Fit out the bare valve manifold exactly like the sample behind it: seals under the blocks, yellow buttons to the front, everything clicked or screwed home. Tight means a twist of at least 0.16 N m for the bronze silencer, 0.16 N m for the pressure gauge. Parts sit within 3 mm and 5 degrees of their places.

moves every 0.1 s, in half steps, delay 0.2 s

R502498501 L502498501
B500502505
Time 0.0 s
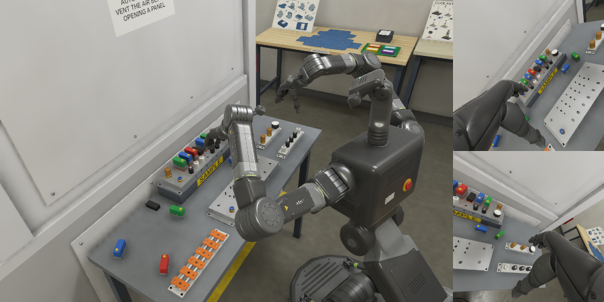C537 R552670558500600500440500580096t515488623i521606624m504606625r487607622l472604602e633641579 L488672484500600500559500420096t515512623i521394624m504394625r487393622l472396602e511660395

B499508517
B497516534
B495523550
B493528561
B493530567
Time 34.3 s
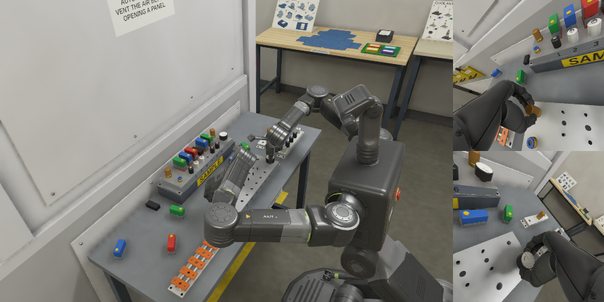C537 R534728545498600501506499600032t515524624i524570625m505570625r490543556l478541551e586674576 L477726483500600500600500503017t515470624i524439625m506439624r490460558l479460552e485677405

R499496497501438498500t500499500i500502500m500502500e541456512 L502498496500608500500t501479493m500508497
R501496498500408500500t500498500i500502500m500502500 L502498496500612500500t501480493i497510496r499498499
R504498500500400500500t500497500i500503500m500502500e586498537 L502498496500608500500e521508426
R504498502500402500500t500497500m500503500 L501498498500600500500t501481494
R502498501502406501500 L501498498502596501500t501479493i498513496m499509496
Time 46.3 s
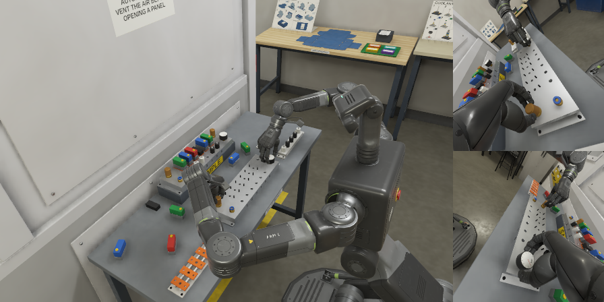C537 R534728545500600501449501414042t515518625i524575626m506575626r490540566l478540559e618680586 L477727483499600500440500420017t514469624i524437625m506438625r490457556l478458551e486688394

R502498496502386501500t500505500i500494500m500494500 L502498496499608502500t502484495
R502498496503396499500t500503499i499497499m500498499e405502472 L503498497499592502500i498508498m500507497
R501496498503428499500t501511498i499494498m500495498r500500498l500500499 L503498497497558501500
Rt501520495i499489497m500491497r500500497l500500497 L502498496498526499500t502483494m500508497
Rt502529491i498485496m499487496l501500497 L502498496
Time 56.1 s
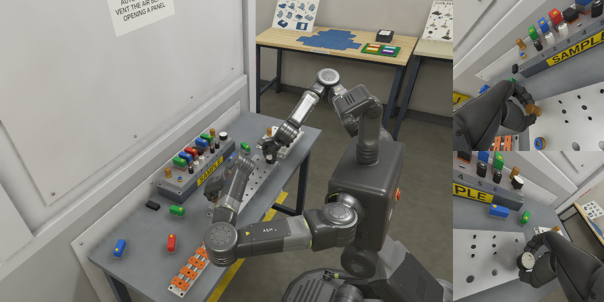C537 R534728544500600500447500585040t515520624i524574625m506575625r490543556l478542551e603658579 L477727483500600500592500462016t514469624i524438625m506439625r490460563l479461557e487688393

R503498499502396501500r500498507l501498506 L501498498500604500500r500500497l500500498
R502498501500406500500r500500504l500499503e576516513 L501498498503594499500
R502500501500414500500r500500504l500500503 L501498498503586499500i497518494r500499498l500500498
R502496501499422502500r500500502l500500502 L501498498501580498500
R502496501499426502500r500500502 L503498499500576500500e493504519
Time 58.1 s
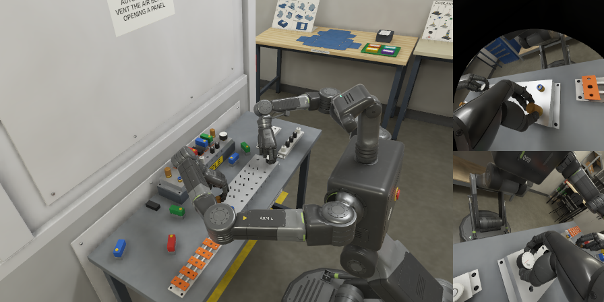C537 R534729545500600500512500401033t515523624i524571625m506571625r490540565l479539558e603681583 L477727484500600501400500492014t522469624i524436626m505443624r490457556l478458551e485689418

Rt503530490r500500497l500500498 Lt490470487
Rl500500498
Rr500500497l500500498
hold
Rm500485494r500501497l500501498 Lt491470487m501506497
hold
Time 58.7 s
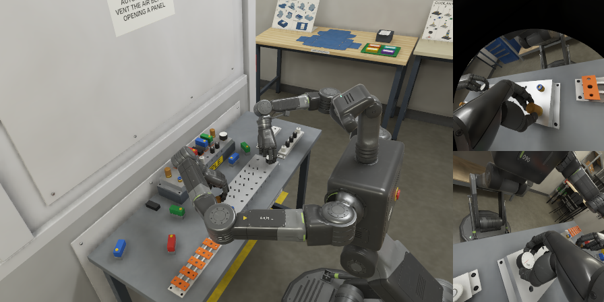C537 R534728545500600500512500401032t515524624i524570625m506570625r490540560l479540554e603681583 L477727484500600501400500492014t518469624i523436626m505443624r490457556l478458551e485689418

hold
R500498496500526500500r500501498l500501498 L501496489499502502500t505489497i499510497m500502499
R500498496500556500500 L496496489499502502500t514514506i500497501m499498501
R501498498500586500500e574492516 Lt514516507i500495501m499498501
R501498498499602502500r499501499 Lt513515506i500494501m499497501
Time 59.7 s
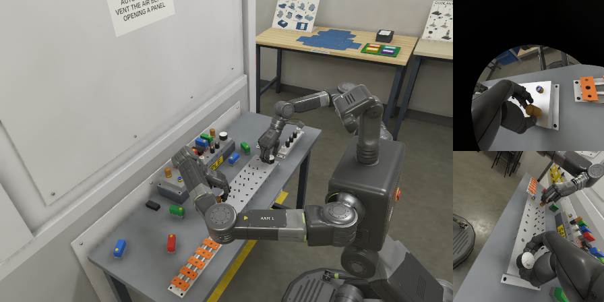C537 R534729545500600501420500440032t515523624i525570625m506570625r490542556l478541551e625676586 L478727483500600500400500490024t516474624i523431626m505437625r490457556l478458551e485689417

R500498496500582500500 L499498497502424501500t498500500m501497500r500501504l500500504
R502498496500584500500e485506500 L501500498502418501500t498499500m501501500l500501502
R500498496500586500500e467534505 L499498497502416501500t498497500i500504499m500502500r500501504l500501503
R501498498500596500500 L499496497502410501500t499492500i500507499m500508500r500501504e511496419
R501498498500606500500e414516496 L502498496500408500500t499489500m500511500
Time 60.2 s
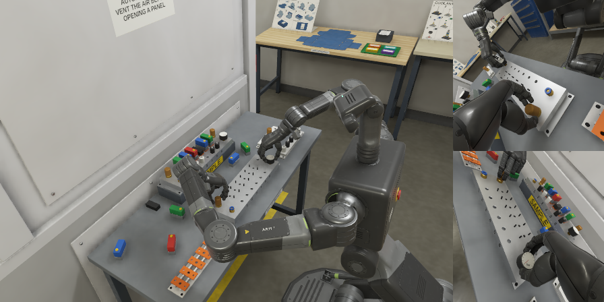C537 R534729545500600500400500508032t514524624i524569625m506570625r490542556l478541551e625676586 L477727483499600500427499432028t516475624i524432626m506432625r490459563l478461557e486690399

R499498497502614501500 L502494496503434499500t500495500i500505500m500505500
R501498498502616501500e377496475 Lt501498499i499502500m500501499
R501498498501618498500t508530490i497486496r500501500e375468460 Lt504486495i498507498m499507496r500500498l501500499
R503498499501618498500e384434447 Lt505475490i498512495m499513493r500500497l501500497
R503498499501602498500t513530490m499482494e410422446 L500498500499502502500t505472488i498515494m499515493
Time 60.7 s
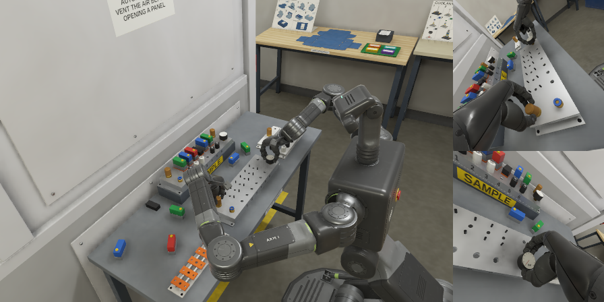C537 R534729544499600499449500586031t508524623i525569625m507572625r490542556l478541551e599675582 L477727483500600500463500407019t514470624i524436626m506436626r490460566l479461559e488689388

R508498502501584498500e437424449 Lt504472488r500500497
R508498502501554498500t518529490m498480493e464452468 Lt504473489i497515495r500500497l501499497
Rt521529490
Rt523529490i496487496m498479492 Lr500500497
Rt524529490i496485496m499481493 L502496501t503475490m500513494r500499497l500500498
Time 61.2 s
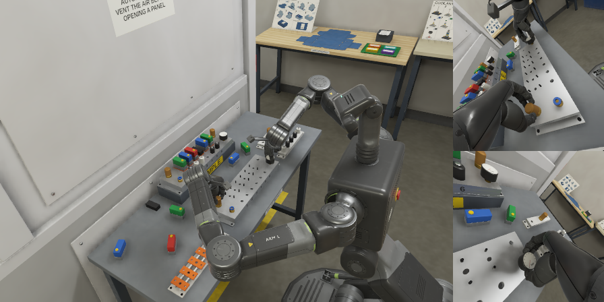C537 R533729544499600501504499600029t504526623i526569625m506572626r490543556l478541551e586661572 L477727483500600500463500407016t515468624i525437625m506437625r490460561l479460554e488689389

R501498498498504499500 Lt502482494i497511497m500510496l500500498
Lr500499498
Rt522530489i495483495 Lr499499498l500499499
L502496501i498511496
L502496501
Lt503480493m500509496r500499499l500499499
L502496501
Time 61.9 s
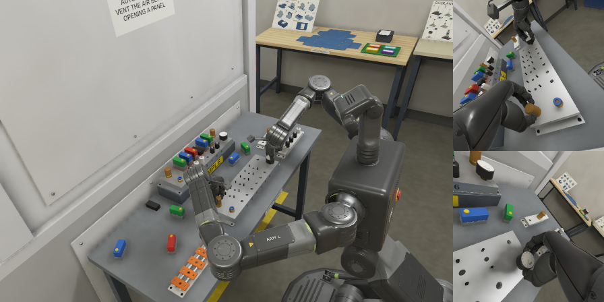C537 R534729545500600501505499600030t508526623i524570626m506571625r490543556l478541551e586661572 L477727483500600500463500407017t515469624i524437625m506437625r490458556l478459551e488689389

hold
Lt503479492r500499499
Rt515519495i497489497m499490496 L502494501502504501500t503474490i498513496m500512495
Rt503503500i500498500m500498500e497494497 L502496501502514501500t504472488i497515495m500513494
R499496497t500499500i500501500m500501500e495486491 L501496503500526500500
Rt501498500i500501500m500501500e499480493 L501496503500540500500t503472488
R501496498t501498500i500502500m500501500e501480494 L504496502500550500500
Rt501498500i500502500m500501500e499484493 L504496502500552500500
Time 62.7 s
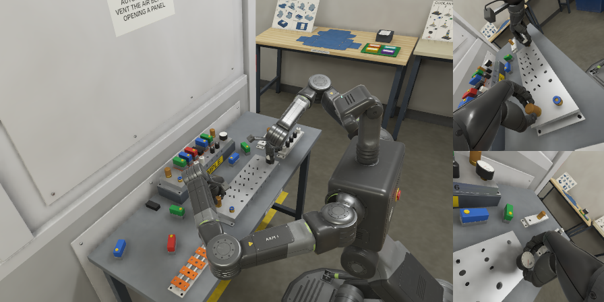C537 R534728544500600501506499600034t506524623i525572626m506573626r490543556l478541551e586659571 L477727483500600500451500413016t517468624i524437625m506438625r490457556l478458551e487690393

R503492499t503493500i499506499m500505499r500499502l500499501e499476488 L504496500500552500500t498473489i498517494m500511495
R503480499t505494501i499504500m501506499r500497504l500499503e505468489 L505496498500554500500
R504464502500498500500t506496501i499502500m500504500r500498506l501497504e512468492 L507496499498554499500t493473488m500509495
R506454511500494500500i500499500m500499500r500499504l501499505 L508496497498554499500
R507452527500478500500t504505500i500495500m500495500r500500506l501499506 L506496496498554499500t489473488m500507496
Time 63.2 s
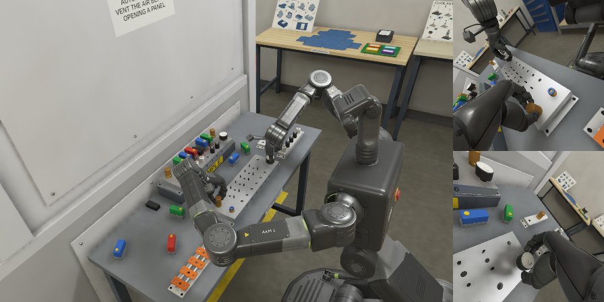C537 R533726545500600501506499600046t511517624i524578625m506579625r490541559l478540553e587652569 L476727484499600501419500442014t524468624i524435626m505441624r490457556l478458551e485690404

R507470547500450500500m500495500 L506496496498556499500
R508488559500426500500t501501500i500499500m500498500 L508494497497552501500t486475489i497518493
R510498564500416500500t501506499i499497499m500497499e621532553 L508494497497544501500e502488543
R509500566500414500500t500499500i500499500m500499500e627538545 L507494494498532499500t482475489i497520492m502504497
R510500564502412501500t500505499i500496499m500497499 L508494493498518499500
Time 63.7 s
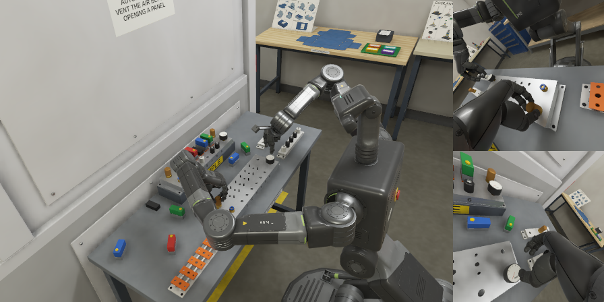C537 R534719555500600500468500595039t515520624i524574626m506574625r490540566l479539560e607654578 L477727484499600501402500481013t524467623i524434626m504444623r490457556l478458551e485689416

R508500563502412501500t501513498i500493499m500493499r500500497l500500498 L506494492m501502499
R507500561501414503500t500501500i500499500m500499500r500500501l500501500 Lt505480493i497521493m500504500
R505500562499416502500t500496501i500503501r500500501l500500501 Lt514485495i498514496m499509497
R502502558500422500500m500504501l500500501e556532502 Li498513496m499511495
R500500557500426500500 Li498513495m499513494
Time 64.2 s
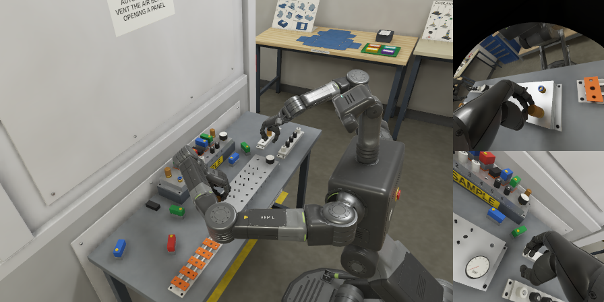C537 R537720571500600501412500548026t516528623i524568625m506570624r490540565l479539559e635666584 L479726485500600500400500492000t504450617i523442624m506442624r490457556l478458551e485689418

R500500553502428501500 Lt511492498i498513496m500512495
R503498550501428503500t500499500e501534507 Lt511495499i498512496m500510495
R504498553502426501500e481540509 L492502488499500502500t510498501i498510497m500509496e500502500
R505500555500422500500 Lt510501502i498508497m499507497e499498497
R503500556500418500500 Lt510506504i498506499m500505499
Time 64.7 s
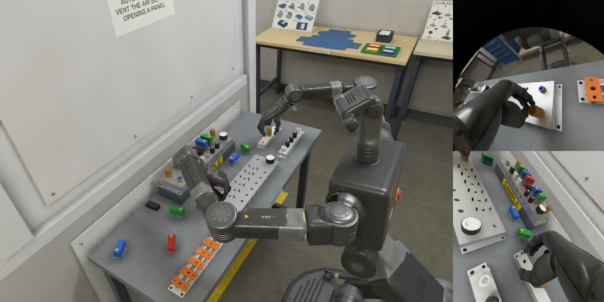C537 R537720586500600500401500485036t515522624i524572626m506573625r490540566l478539560e637674585 L478726485500600501400500493000t506450618i525441625m506442625r490457556l478458551e485689419

R504500559502416501500 Lt510508504i499505499m500504499
R502498558502424501500 Lt510509505i499504499m500504499r500500501l500500501
R503498550500454500500 Lt509510505m500503499r500501502l500501502
R503498537 Lt509511505i499503499r500501503l501501503
R503498517503498499500 Lr500501504l501501503
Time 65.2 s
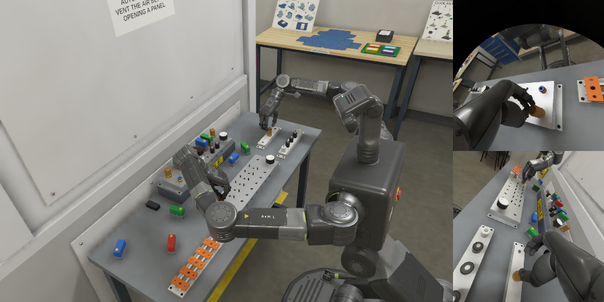C537 R538721601499600500431499427036t515522624i524572626m506573625r490540566l478539560e619677586 L479726485500600501400500493000t506451619i524441626m507441626r490457556l478458551e485688418

Lt509512505m499503499r500501504l501501503
R499496497 Ll500501503
Lm500502499r500500502
Lt509512505r500500502
R501502498 Lt509514505i500501499m500501499l500500501
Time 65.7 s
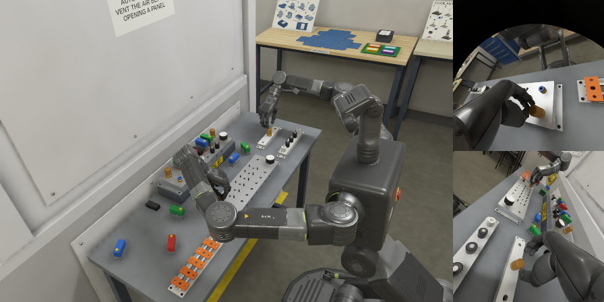C537 R539721605499600500434500425036t515522624i524572626m506573625r490540566l478539560e618677586 L479726485500600501400500494000t506451619i524440626m506441626r490459562l479460556e485688418

R500510500 L491504487t508518505i500497499m500496499r500500502l500500502
R500524500 L491504487497500501500t508522505i500492499m500492499r500500502
R499536497t500501500i500498500m500499500 Lt508523506i500492500m500492500l500500502
R502534496t500506500i500493500m500494500e499508502 Lt510526506m500494500r500500502
R502524496t500512500i500488500m500488500 Lt514520504
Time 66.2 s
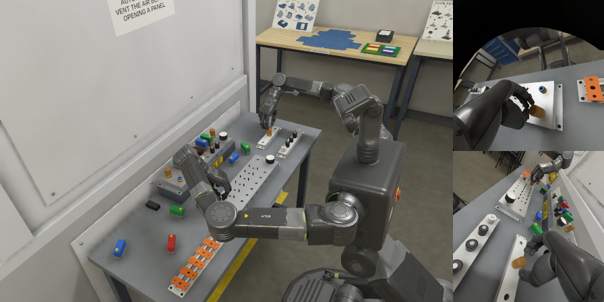C537 R539726605500600500434500425036t515522624i524572626m506572625r490540566l478539560e618679586 L478726485499600501400499494014t505463621i524434625m507434625r490459564l478461558e485688419

R502508496t500501500i500499500m500499500 L502498495500480500500t506508501r500501501l501500501
Rt501509498i499496499m500497499r500500499l501500499 L503496497500456500500t500499500
R503498499t502520493i498490496m500492496r500500497l501500497 L502498496500426500500t497495500
Rt503531488i498483494m499485494 L500500496502404501500i500501500m500501500
Rt503527490r500500497 L500500496502404501500t499492500i500506500m500507500e507502404
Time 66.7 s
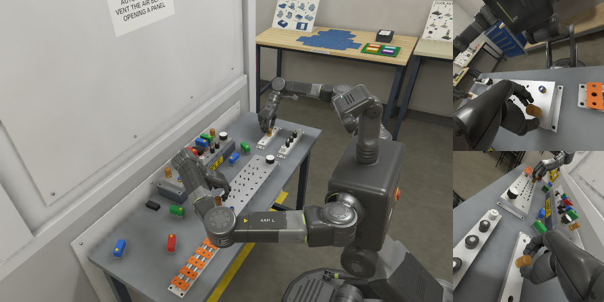C537 R539730605500600500434500425019t515531623i523565625m506565624r490540565l479539559e618680586 L477727484499600499406499467031t516478625i524432625m507432625r490460566l479461560e485689411

Rt502521493i498486496m499491497r500500497l501501497 L502496496503420499500t500488500m500510500
R501488498t502517495i498488497m500493498 L501496498503450499500t500493500i500506500m500505500
R501476498t502517494r500500497 Lt500499500m500501500
R497462492i498488496r500501497l500500498 Lt502489496i499505498m499506497r500500499l500500499
R494454480l500500498 L501498498500502500500t503477492i498509497m499511495r500500497l500500497
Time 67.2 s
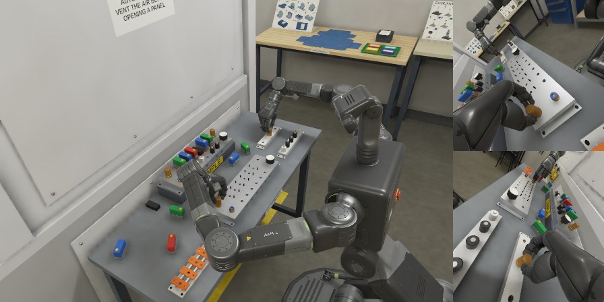C537 R539728605500600500434500425017t515532624i524564626m505563625r490540561l479540555e618679586 L477727483500600500438500421020t514472626i525437626m507437626r490460566l479461560e486690395

R485458451 L502498496t504471489i497512496m499513494
R475470425t503518494r500501498l500501498e507484499 L503498497500502500500t503476492i498510497m499510496r500500497
R469484404e503484499 L503498499500502500500r500500497l501500498
R466488396m500493497r500501498 Lt504476491i498511496m500511495l501499498
R465492394t503521492i498486495m500491496l500501499 L503498499500510500500t504472489i498513495m500512494r500500497l501499498
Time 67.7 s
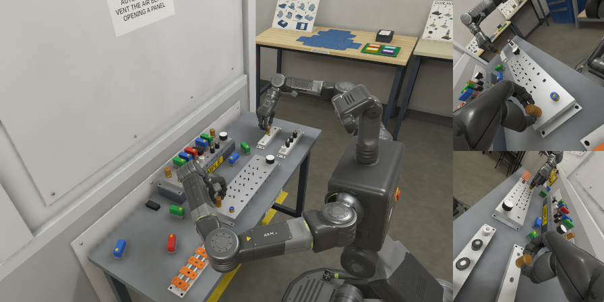C537 R534720592500600501434500425017t515532623i524564625m506563625r490542557l479541552e620675586 L477727483500600500437500422016t514470625i524438625m506439625r490460562l479461557e486690395

R463490393t504524490i497485494m500490495r499501499 L503498499500524500500t505469488i497514495m500513494r500500497l500500498
R464490391t504526489i497484494e477490496 L503498499500538500500t505468487i497515495l500500498
R465490394t503519493i498488496m500493497e472482494 L503498497500548500500t503469487r500499497l500500498
R470496403t503518494 L503498497500554500500i498516494l500499498
R473502415 L503498497500556500500t499469487
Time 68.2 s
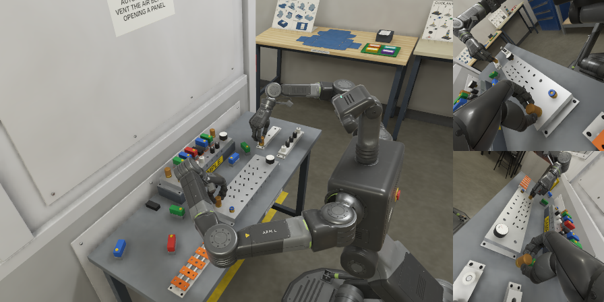C537 R525718565500600501434501425016t515532623i524564625m506563624r490543556l478542551e615673585 L477727483500600500421500438016t518469625i523437626m506440625r491460558l479460553e485690401

R483514442t503520493i498487496 L504498495500556500500
R494524471t502518494i498488496m500494497 L504498495499556502500t495470487r499499499l500499499
R502522492 L504498495497552501500t493470487m500510495e502488549
L505498494497544501500
L503498493498530499500t489470487i497518493r500498500
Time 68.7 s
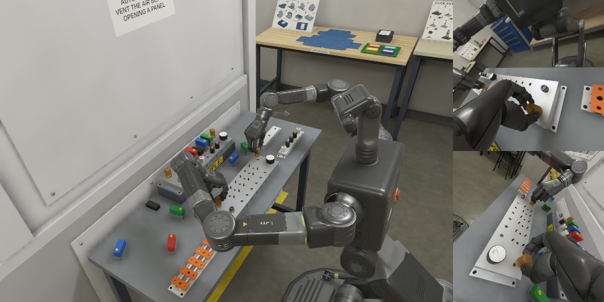C537 R520723553500600501434500425017t515532623i524564625m506563624r490543556l478542551e611673585 L477727484499600501402500479014t524468624i524436626m505443624r490459556l478458551e485689414

Rt503518494
Lt486471487i497519493m501507496
hold
Lt485471487
Lt494481493i499513496m501504498
R504498502496500500500 Lt497495499i500503499m500501499
R505500502493502501500 L503496493t500501500i500499500m500499500
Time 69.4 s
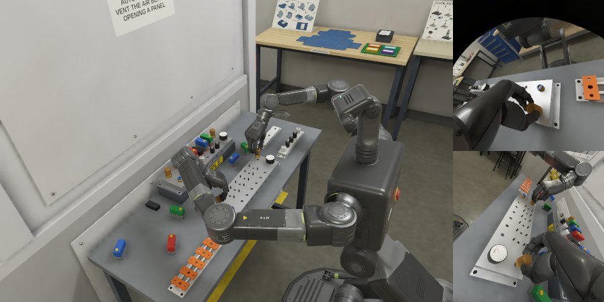C537 R520723553500600500434500425017t515532623i524564625m506563624r490543556l478542551e611673585 L477727484500600501400500491013t524468624i523435626m504444624r490457556l478458551e485688417

R506504501 Lt500501500i500499500m500498500
R503508497498500499500 L503496493t500501500i500498500m500498500
R501510498 L501496494t500501500i500497500m500498500
R499510497 L500494496t497505500i500494500m500492500r500501502l500501501
R499508497 L499484497t493506500i500497500m501490500r500500504l500501503
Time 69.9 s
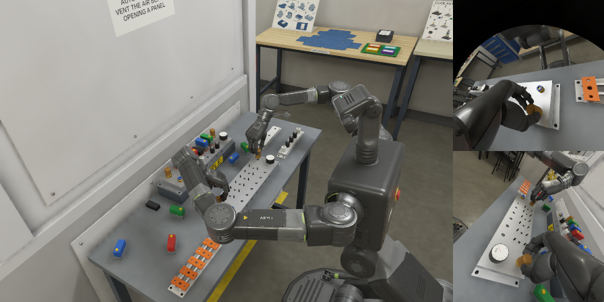C537 R521724554500600497433497426017t515532623i524564625m506563624r490543556l478542551e612675585 L477726483500600500400500492019t525471625i523433626m504440625r490457556l478458551e485688417

R501506498e498496499 L500470496t492504500i500499500m501490500r500501504l500501503
R501506498 L499454488m502496501l501502506e499468497
R501504498 L494452475500492500500t497503500i501498500m501497501r500503504e499462478
Rt504520493i497486496m500493498 L485466451500466500500t498509500i501492500m501493501r500502504l500500503e500476434
R502500496500508500500t504521492i497485495 L477488430500440500500t499514500i500487500m500487500r500501504l500500502e503498393
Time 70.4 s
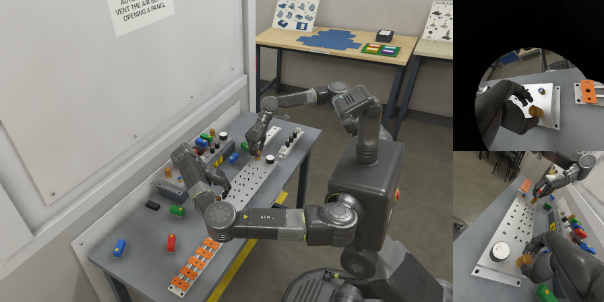C537 R521727554500600497433498426017t515532623i524564625m506563624r490543556l478542551e611675585 L477720482500600500400500492031t517476624i523430626m506429625r490458561l479460556e485683416

R502500496500530500500t504520493i497486495 L472500417500424500500t499517500i500484500m500483500r500500502l500500502e512508369
R503500497500552500500t504523491i497485494m500492496 L472504417500422500500t499513500i500487500m500487500r500500502e522510369
R503500497502566501500t505527489i497484494m500491496 L476504427500430500500e528508385
R503502497500574500500 L482504439502440501500
R503500497500574500500e517454492 L483504446502446501500
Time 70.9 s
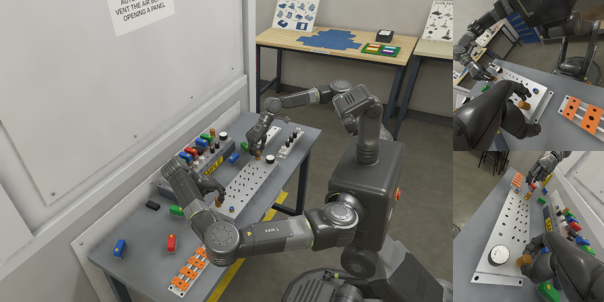C537 R521727553499600497417498444016t515532623i523563625m506562624r490543556l478542551e617671585 L470718464499600500420499441068t515495625i524411626m506411626r490460566l479461560e488683386

R503500497500574500500m500490496 L482504448500448500500
R503500497500572500500i498483494e491448485 L482504448500448500500
R503500497500572500500 L484504449500448500500
R502500496500578500500 L482504443500444500500
R502500496500588500500 L480504438500440500500
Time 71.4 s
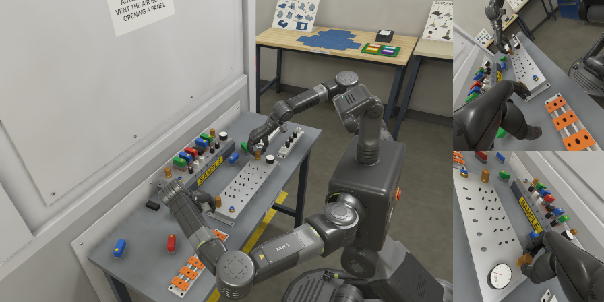C537 R521727553498600498400498503016t515532623i524563625m506563624r490543556l478542551e617660583 L466720451499600500456500410072t515496625i524410626m506410626r490460566l479461560e497685367

R502500496499596502500e429474476 L477504430502432501500
R500500496500606500500 L474506422502424501500
R500500496500614500500e390470452 L472506417500418500500
R500500496500618500500 L472508417500418500500
R500500496502612501500e396488444 L473508415500416500500
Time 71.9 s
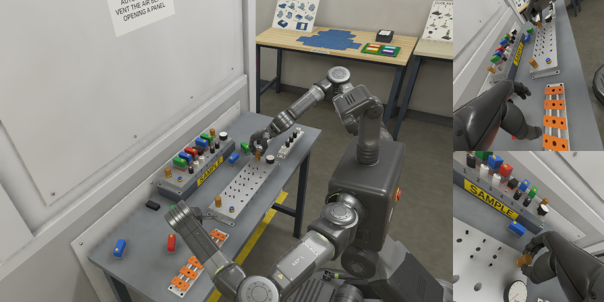C537 R521727553497600500434498575016t514532623i524563625m506563624r490543556l478542551e599654576 L460722433500600500513500401072t515496625i524410626m506410626r490460566l479461560e511684350

R499500497501590498500 L474514418500418500500
R499498497501564498500 L474520418500420500500
R501498498500534500500 L475530420500432500500
L477532430500450500500
Rt507526489 L482524448499474502500
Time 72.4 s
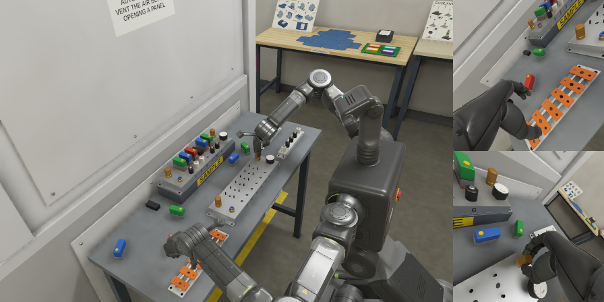C537 R521727552498600503504497600016t514532623i524564625m506563624r490543556l478542551e583653567 L452726412500600500575500434072t515496625i524410626m506410626r490460566l479461560e525684340

L489514466
L499506484
L502502496500500500500
Ri496482493 L502498501
hold
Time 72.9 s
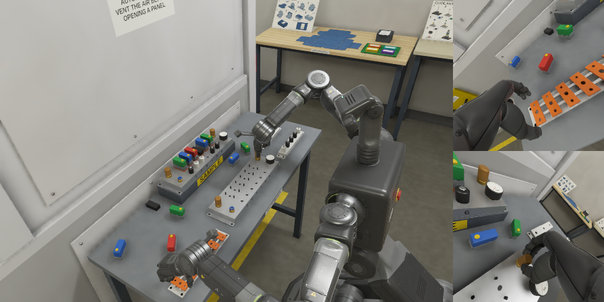C537 R521727552498600503506497600016t515533623i524564625m506563624r490543556l478542551e582653567 L449731402499600500585501447072t515496625i524410626m506410626r490460566l479461560e529683338

hold
L501502503498500499500
L502510505
L502510505
hold
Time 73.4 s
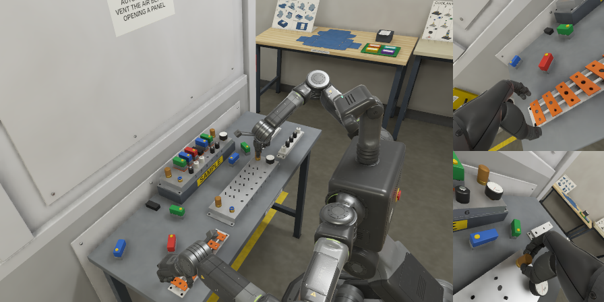C537 R521727552498600503506497600016t516533623i522565625m505563624r490543556l478542551e582653567 L448732402500600500585500447072t515496625i524410626m506410626r490460566l479461560e528683338

hold
R497496501496502498500t504522492i499484495m500491497 L503512499
R497494501495498498500t502509497i500493498m500496498 L503526499t500498500m500503500
R497494501495470498500t500499500i500501500m500501500 L503528499t500492500i500506500m500508500
R497494501498436499500e546492525 L502518501t500490500i500509500m500506500e499508497
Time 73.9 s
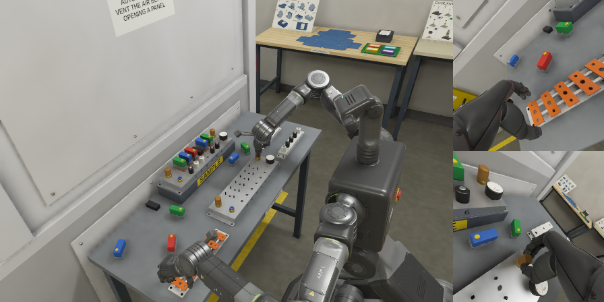C537 R521727552499600502507498600016t516532623i523564625m505563624r490543556l478542551e582654567 L449735403500600500585500447072t515496625i524410626m506410626r490460566l479461560e528683338

R497496501499406502500t500499500i499502500m500502500 L502508501t500496500i500509500m500505500
R502496501500390500500t500499500i499502500m500502500e588506547 Lt500497500i500503500m500504500
R504496502500382500500t500498500 Lt501500500i500499500m500501500
R504498502499384502500i500501500e602528547 Lt501494499i500500499m500503499r500500499l500500499
R504498502499392502500 Lt501489499i499504499m500504499r500500497l501500497
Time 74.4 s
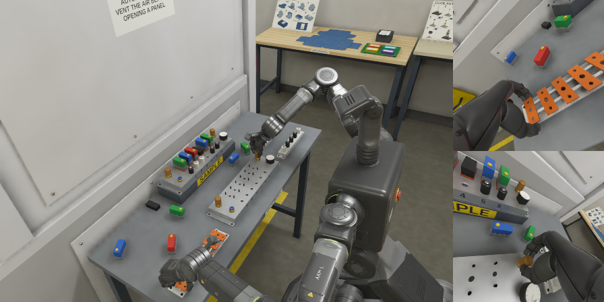C537 R520726552501600500443500582023t516529624i522567625m505566625r490543556l478542551e600655576 L448738403500600500585500447056t515489625i524418626m506418626r490460566l479461560e528684338

R504498502499404502500e570514521 Lt500487499i499505500m500506499
R501498503499412502500m500499500 L502496501t500489499i499505500m500506499r500500497
R501498503499420502500 L500486500t500487499i500508500m500509499r500500497l501500497
R501498503499426502500 L502478501i500508499
R501498503499426502500e510552516 L503474503r500500497
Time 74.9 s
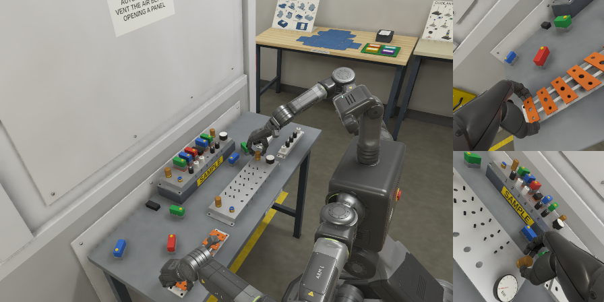C537 R521726552500600501400500509025t516528624i522568625m505566625r490543556l478542551e616660582 L448738403500600500585500447054t515487624i523418626m506418625r490460563l479461557e528684338

R500496504497422501500e499574517 L506468511i500506499r500500497l500500498
R500498504498420499500t500501499e483584514 L508460521
R501498503500414500500e466580507 L515458535t500488499i500504500m500506499r500499498l500500498
R502500501500400500500 L527456561l500499498
R502500501498388499500 L539460584t500489499r499499499
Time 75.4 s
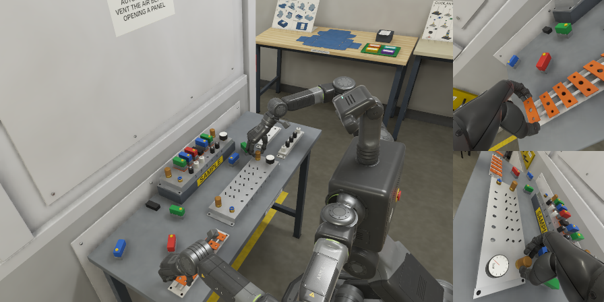C537 R521726553500600501416500445026t516526624i522568625m505566625r490543556l478542551e614676585 L449731405500600500585500447053t515488625i524419625m506419626r491460559l479461553e527684339

R500500500498382499500 L543466599r499499499
R500500500501384498500t499497501i502496500m501497501r501498510l501497509 L546474602t500488499l500499499
R501498498501398498500i502495500m501496501e406502461 L547480605r500499499
R503496497501420498500t499496501i501495500 L549484604r500499499
R503496499501456498500t500505500i500498499m500498499l500500502 L549484604
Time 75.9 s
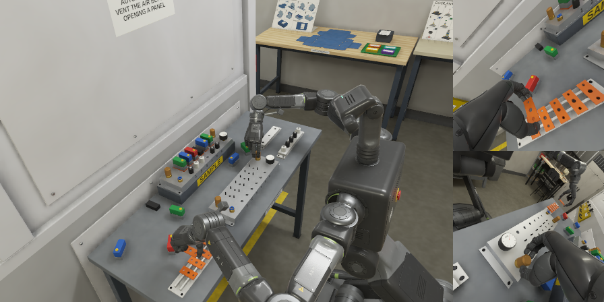C537 R520727553499600500497500400024t516526623i523566626m506565625r490541561l479540555e592683579 L459723427500600499585500447054t515488625i524419625m506419626r490459557l479459551e515684347

Rt501516497i499494498m500495497r499500498l500501498 L548484606e432492572
Rt502526492i498489496m500490495l501500497 L549484608
R504498502t502523492i498488496r500500497l501500497 L548486606
Rt502523492i498485496m499489496r500500497l501500497 L550488607
Rt503525491i498484495m499488495 L547486603
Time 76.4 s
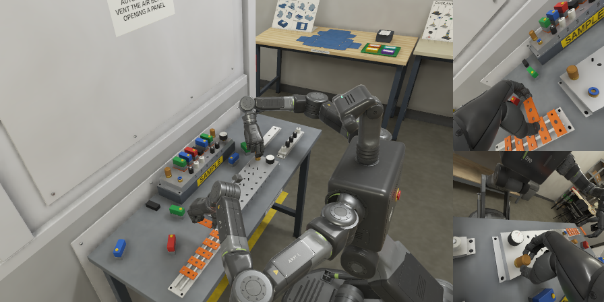C537 R520726553500600500524500403017t515530623i524564625m506560624r490540564l479539557e587682577 L470719454500600500585500447054t515487625i524419625m506419626r490458556l478459551e498683365

Rt503526490r500500497l500500498 L549488604e452484610
Rt503519494i498488496m500493497r500500497l500500498 L547494603e461482610
Rt502517495i498490497l500500498 L545502598
Rm500494498r500501497l500501498 L542514590
Rt502516495i498491497l500501498 L538536577
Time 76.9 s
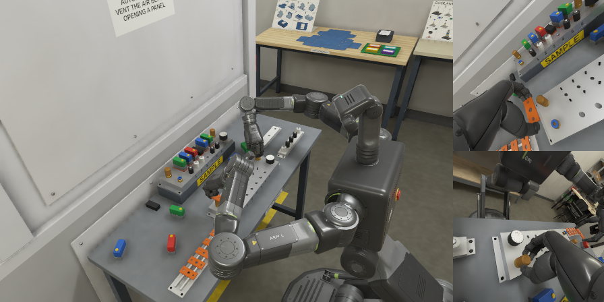C537 R520726553500600500524500403016t515530624i525563625m506559624r490540559l479539554e587682577 L482718480500600500585500447054t515487625i524419625m506419626r490458556l478459551e487680393

Rt502513496i498492497m500496498 L530550560
Rt503511497r500501499l500501499 L517548534
Rt503512497i498491497 L508534512
Rt503515496i498489497m500494498r499501499l500501499 L503518499
Rt503519494i498487496m500492497r499501499
